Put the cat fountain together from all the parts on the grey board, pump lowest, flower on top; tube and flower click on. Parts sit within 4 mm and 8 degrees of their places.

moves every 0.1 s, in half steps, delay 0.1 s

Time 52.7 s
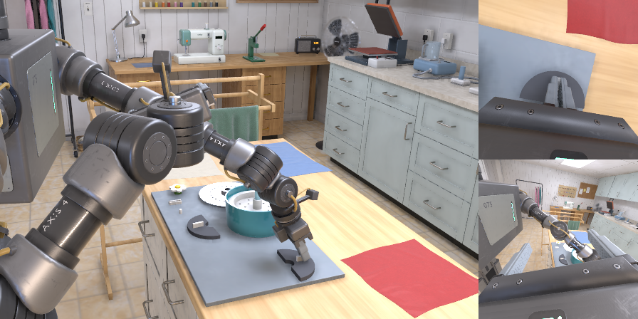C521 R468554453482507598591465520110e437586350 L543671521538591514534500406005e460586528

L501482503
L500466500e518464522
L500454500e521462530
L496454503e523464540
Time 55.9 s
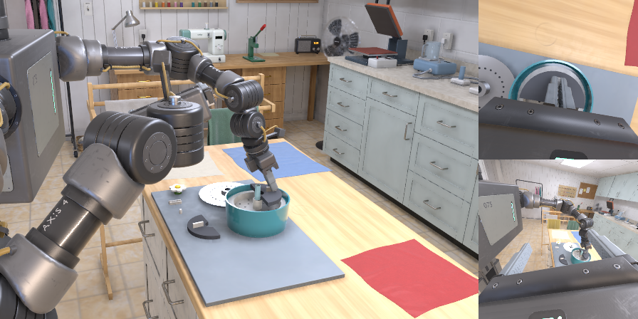C521 R468554453482507598591465520110e437586350 L526649578537592513534500406005e457561605

L495508497
L496510498
L500510500
L500512500
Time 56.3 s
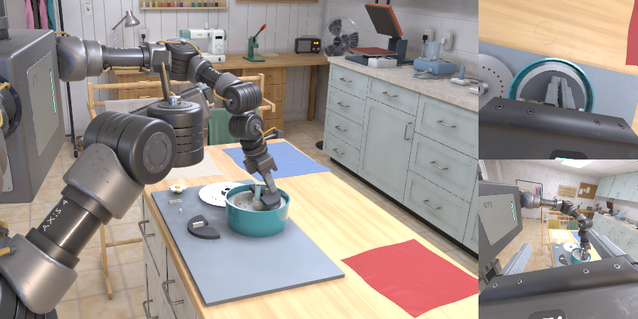C521 R468554453482507598591465520110e437586350 L526651578538591514534500406005e457562605

L500510500
L500510500
L500510500
L500512500
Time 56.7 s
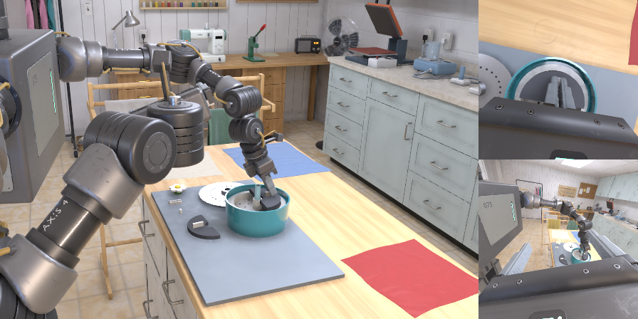C521 R468554453482507598591465520110e437586350 L526653578538591514534500406005e457564605

L500512500
L500512500
L500510500
L500510500
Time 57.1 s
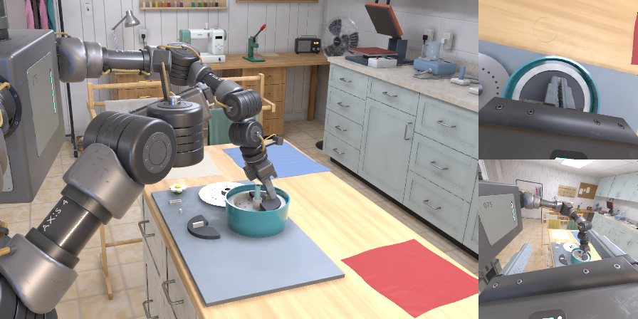C521 R468554453482507598591465520110e437586350 L526656578538591514534500406005e457566605

L500510500
L500510500
hold
hold
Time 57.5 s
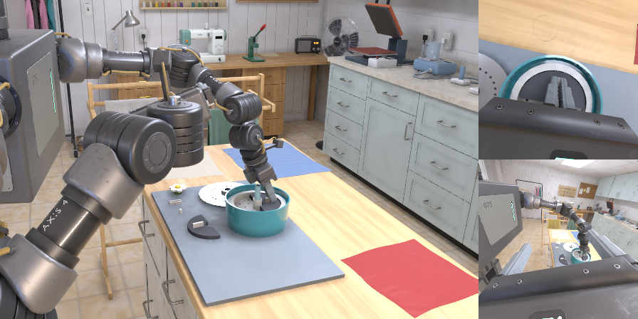C521 R468554453482507598591465520110e437586350 L526658578538591514534500406005e457567604

L497502501
hold
hold
L500502500500500500512
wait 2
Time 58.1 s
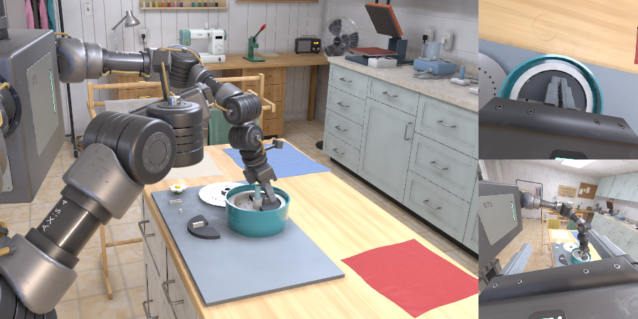C521 R468554453482507598591464520110e437586350 L526658578538591514534500406005e457567604

hold
hold
hold
L496482500
L492464498
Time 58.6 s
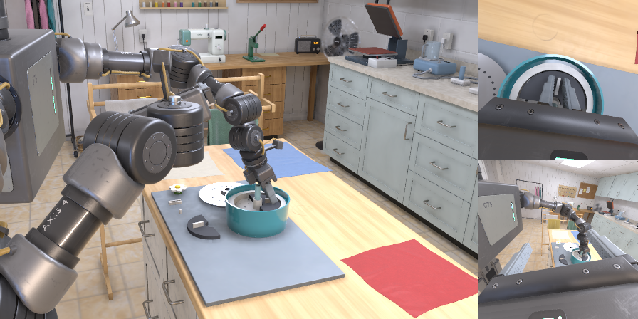C521 R468554453482507598591465520110e437586350 L526658578538591514534500406017e457567604

L487438496
L477420491501500498523e493446519
L461422488501498498500e491444520
L444440482501496498500
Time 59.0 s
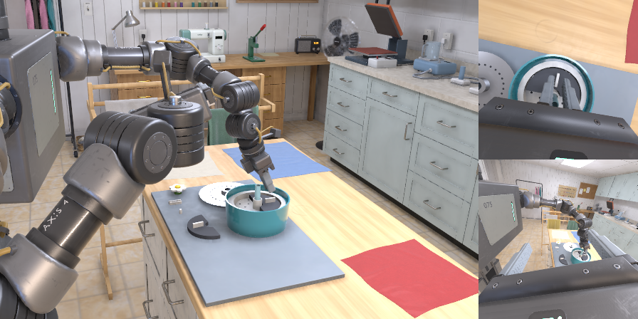C521 R468554453482507598591465520110e437586350 L523647577539591514534500406017e456560607

L424474477502496496500
L412506471503496495500
L405530468503494495500e506500492
L404542469503494495500e517498477
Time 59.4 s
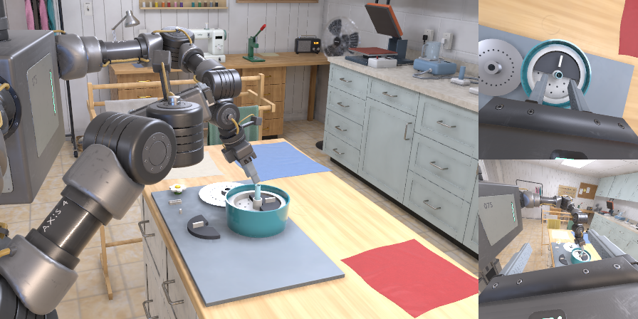C521 R468554453482507598591464520110e437586350 L509640572542590516536500407040e454555611

L404548469503494495500e526496459
L405548468503494495500e534498439
L406546469503494495500e540500417
L407546471502494496500e548504394
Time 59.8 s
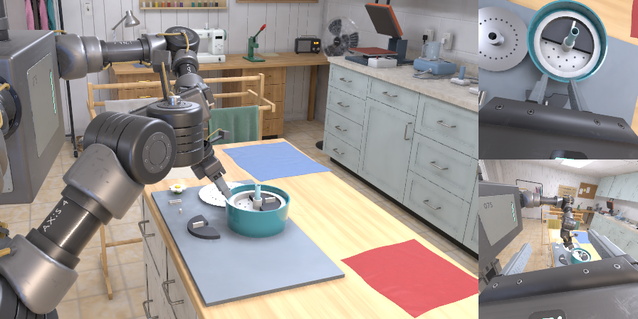C521 R468554453482507598591464520110e437586350 L489649566545587519540500408040e459555603

Re500498500 L415542473502494496500e544512381
L429536477502494496500e537514371
L449522482502496496500e528508385
L465518490503496499500e515508412
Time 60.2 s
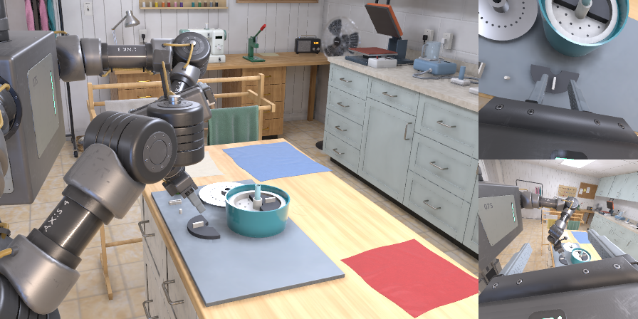C521 R468553453482507598591464520110e437586350 L472657560547585522543499410040e467557580

L484506497e504496449
L494504499e503498479
L499500502
hold
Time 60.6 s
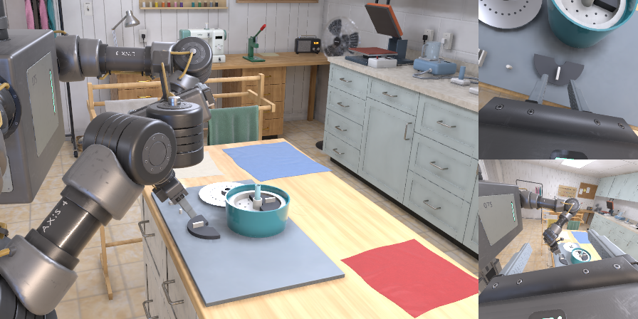C521 R468554453482507598591465520110e437586350 L468660559548585524545500411040e469557568

hold
hold
L505510503
L511520505
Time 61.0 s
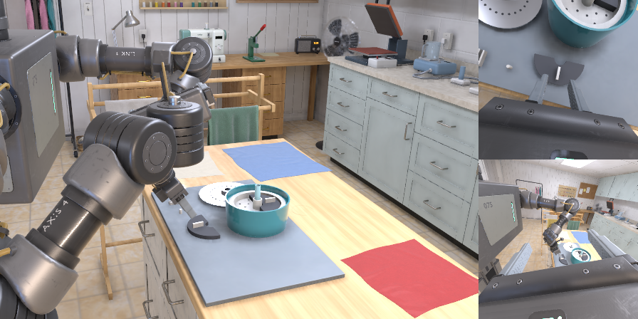C521 R468554453482507598591464520110e437586350 L468660559547585524545500410040e469557568

L515528510
L519530511
L518530509e492530545
L516528508500500500480e489536550
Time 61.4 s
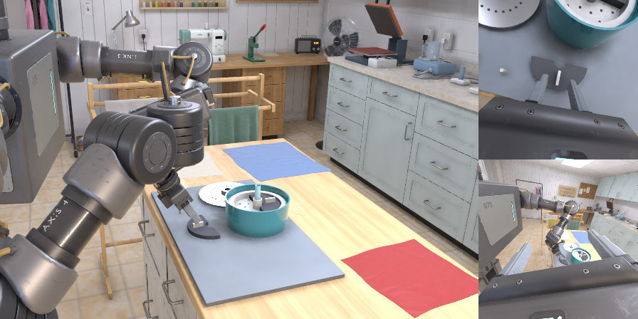C521 R468554453482507598591465520110e437586350 L471666561547585524545500411040e469561573

L512524508e491530542
L510518507
hold
hold
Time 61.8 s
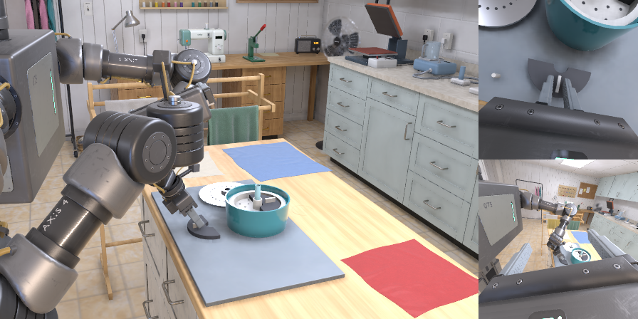C521 R468554453482507598591465520110e437586350 L474670562547585524545500411020e467567581

hold
L500500500500500500480
hold
hold
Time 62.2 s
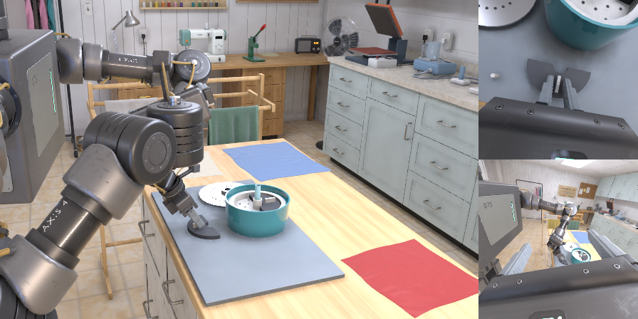C521 R468554453482507598591464520110e437586350 L474670562547585524545500411020e466567581

hold
hold
hold
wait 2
L500484500
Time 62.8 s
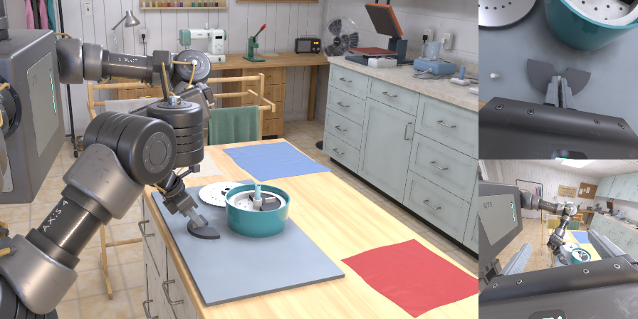C521 R468554453482507598591465520110e437586350 L474670562547585524545500411005e466567581

L500466500
L500440500
L502422501
L518410504500502500500
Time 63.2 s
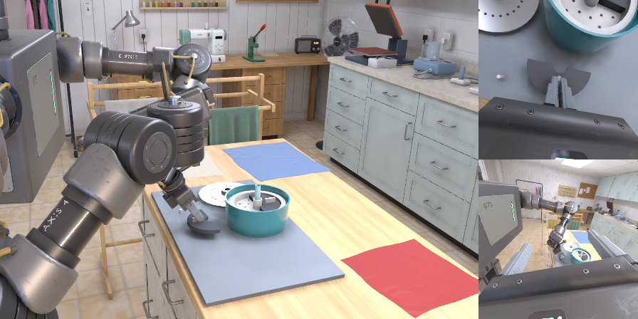C521 R468554453482507598591465520110e437586350 L474664562547585524545500410005e467562581

L535410510
L558420517500504500500e473416560
L576438523500508500500e465436572
L590458525498510499500e462478584
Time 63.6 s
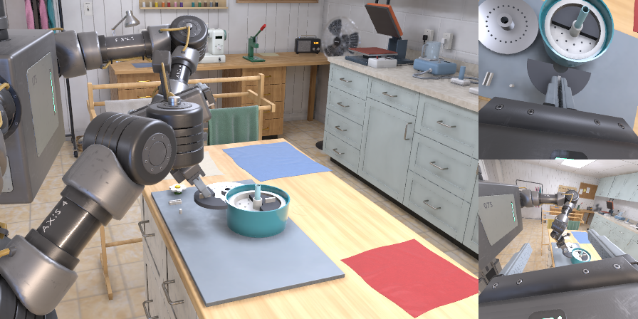C521 R468554453482507598591464519110e437586350 L479648563547585523544500410005e464544588

L593472524498510499500e465504578
L585488525500508500500e475518557
L574506522500506500500e486522533
L551526513501504498500e495526515
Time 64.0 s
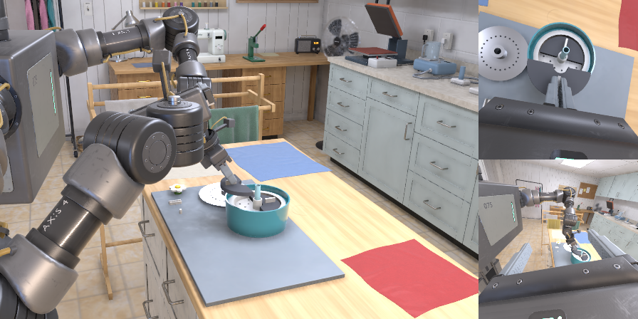C521 R468554454482507598591465520110e437586350 L499640569548585520537500407005e458542603

L530542508501504498500
L512544503
L504534502
L497518501
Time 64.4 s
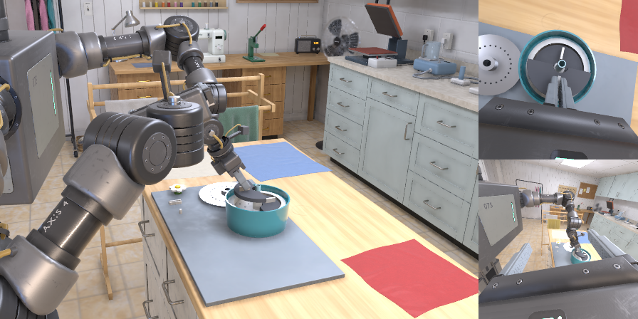C521 R468554453482507598591465519110e437586350 L506646571549585519535500406005e457548604

L498506499
hold
hold
hold
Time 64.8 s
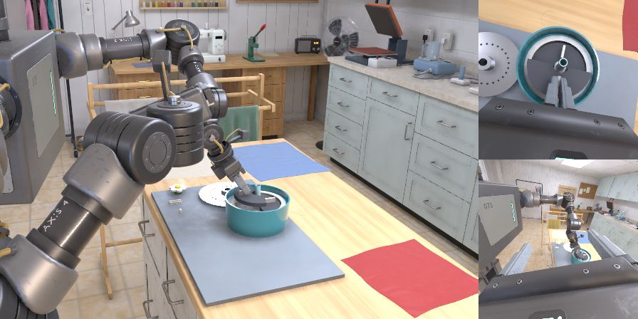C521 R468554453482507598591465520110e437586350 L506649571550585519535500406005e458550604

hold
hold
L498502499498500499500
L500506500
L500510500498500499500e497522512
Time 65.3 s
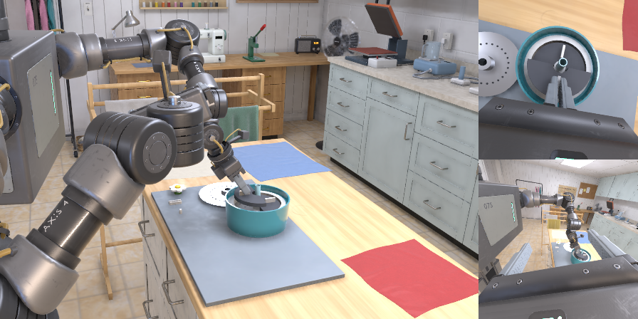C521 R468554453482507598591465520110e437586350 L506649571550585518535500406005e458551604

L500512500e494528513
L500512500e496524509
L500510500
L500510500
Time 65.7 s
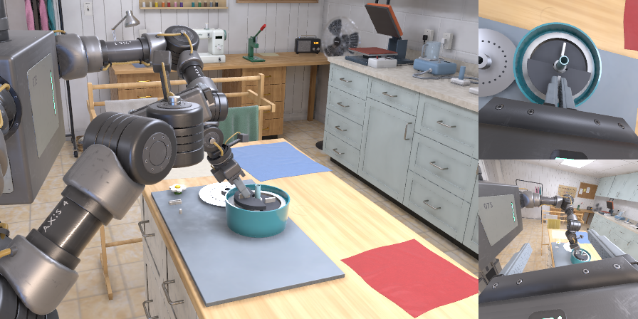C521 R468554453482507598591465520110e437586350 L506651571550585518535499406005e457555606

L500512500
L500510500
L500510500
L499510502
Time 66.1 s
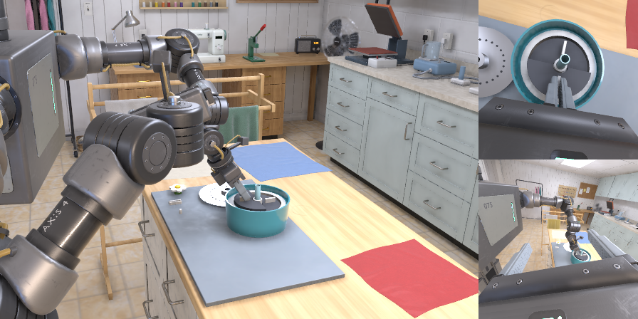C521 R468554453482507598591464520110e437586350 L507653571550585518535499406005e457557606

L499512502
L500512500
L500512500
L500510500
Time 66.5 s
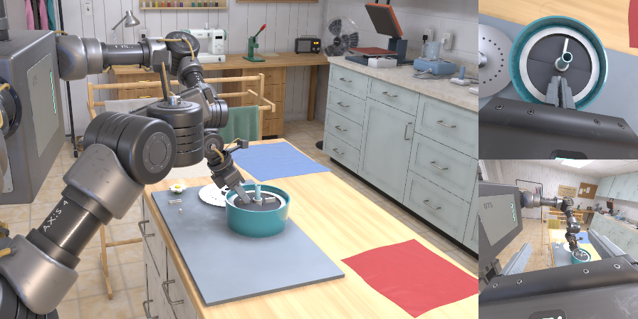C521 R468554453482507598591465520110e437586350 L507656571550585518535499406005e457559606

L500508500
L498506499
L498504499
L500500500500500500500
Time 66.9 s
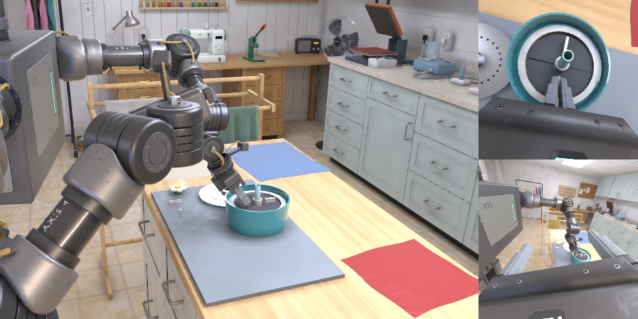C521 R468554453482507598591464520110e437586350 L507658571550585518535499406005e457560606

hold
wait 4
L500500500498500499512
L498500499
hold
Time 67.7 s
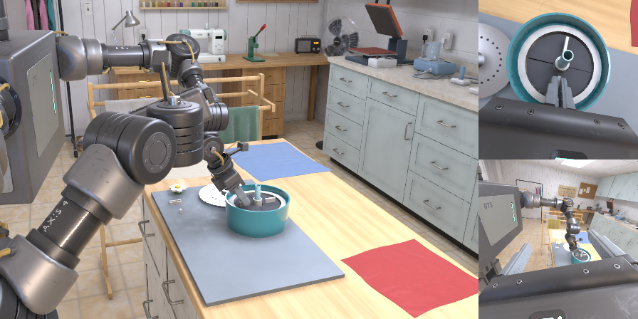C521 R468554453482507598591465520110e437586350 L507658571550585518535499406005e457560606

hold
hold
hold
L496484500
L491470500
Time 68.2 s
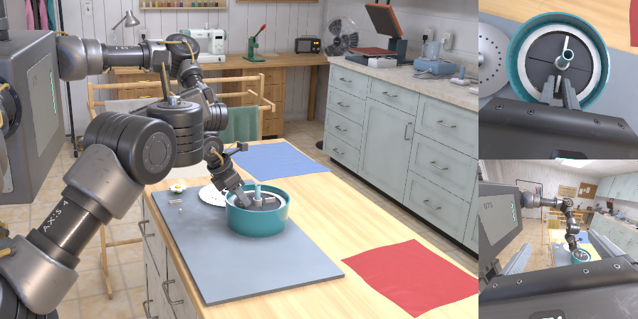C521 R468554453482507598591465520110e437586350 L506658571550585517535499406017e457560606

L484454506501498498500
L477448520502498496540
L470454548503496493540
L464468576505494489540
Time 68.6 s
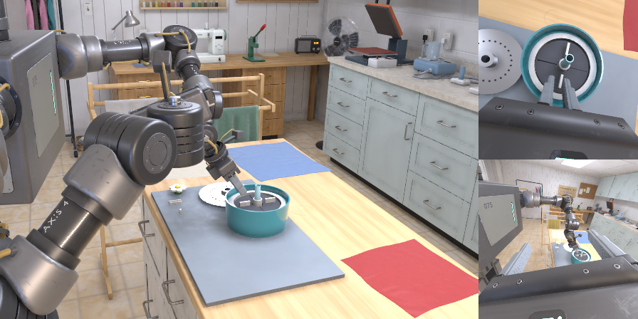C521 R468554453482507598591465520110e437586350 L503648573552584518536499407017e455554609

L460480594506492487540e447490570
L461490601506492487540e433508581
L462494602508492488531e420524584
L461498601509492486500e411528584
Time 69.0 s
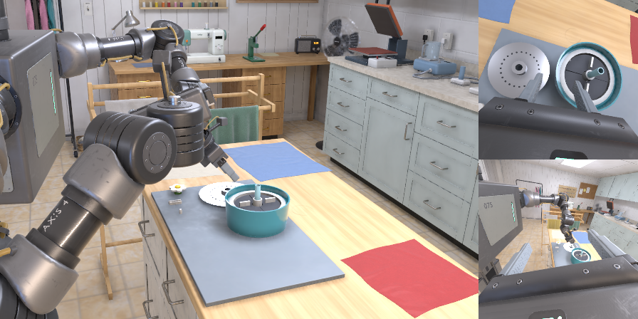C521 R468554453482507598591465520110e437586350 L495644593558578525541499409067e444553623

L464506594507492486500e406526575
L468518585506494487500e405528565
L475536566504496491500e411546551
L481548549505496494500e430556535
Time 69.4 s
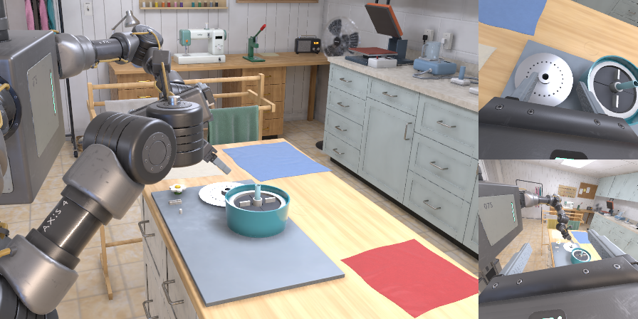C521 R468554453482507598591464520110e437586350 L488647611563571532545500411076e426558639

L489558528
L497558512
L499550502e489538499
L501536498e492532498
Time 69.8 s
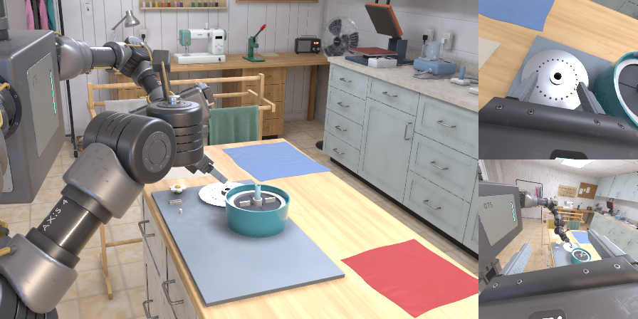C521 R468554453482507598591465520110e437586350 L486658617563569534546501411076e416568643

L501518498e494520499
L499506497
hold
hold
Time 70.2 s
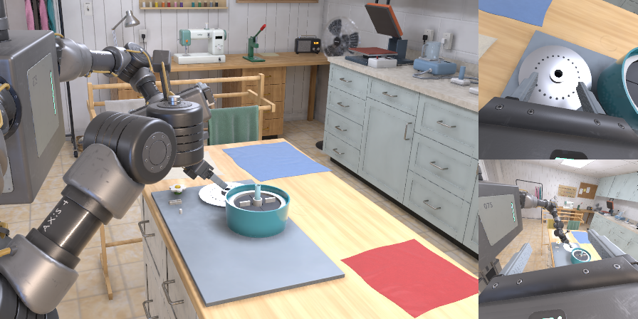C521 R468554453482507598591465520110e437586350 L486662616564569534546501411076e415573643

hold
hold
hold
L507508503
L517516506
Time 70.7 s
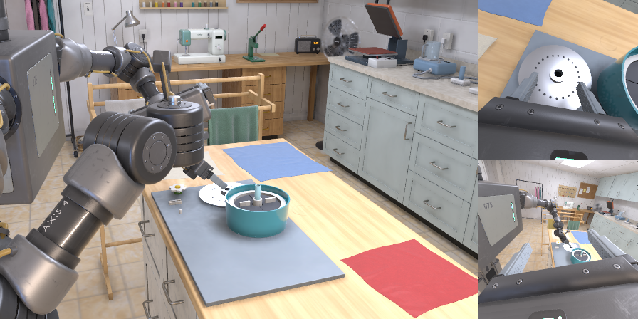C521 R468554453482507598591465520110e437586350 L486662616564569533546500411076e415573643

L524524509
L525526512
L523526511499500497500
L520522509498500499480
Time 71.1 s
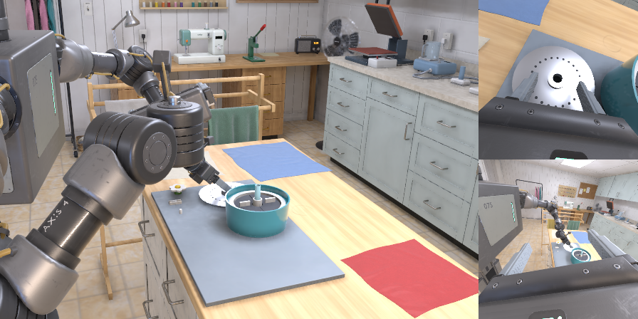C521 R468554453482507598591465520110e437586350 L491667618564569534546500411076e417575641

L515518510500500500500
L514514507
hold
hold
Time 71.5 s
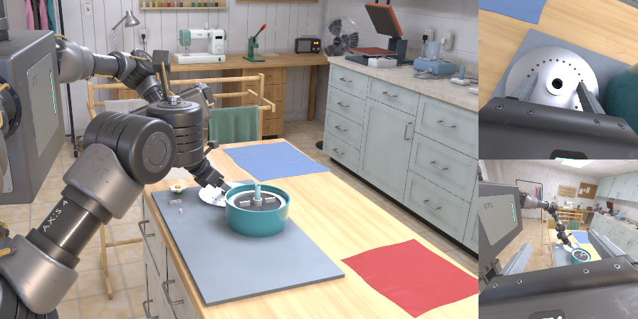C521 R468554453482507598591464520110e437586350 L494670620564569533546500411076e420577640

L499500502
L499500502500500500474
hold
hold
